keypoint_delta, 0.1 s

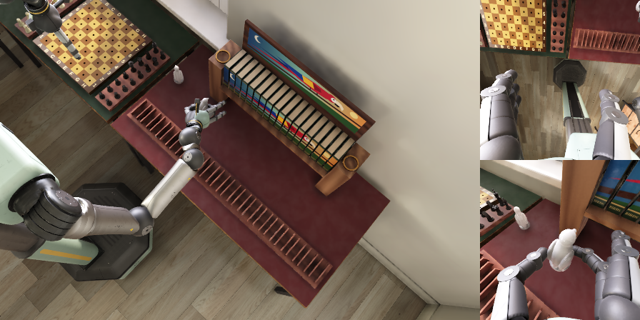R -69 1380 661, 15 57 81, 99 -10 -10, 35, tips 0 -28 145, 23 85 142, 0 25 146, -23 86 142. L -503 1045 715, 0 100 0, 74 0 -67, 126, tips 0 76 145, 23 -74 147, 0 -74 147, -23 -74 147. Base. Camera 1552, 6 95 30, 100 -6 0

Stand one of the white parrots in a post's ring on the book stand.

R485467513548496498516500488t500520493i500499501m500468487r500499500 L499500500501500499501500499 B500500500
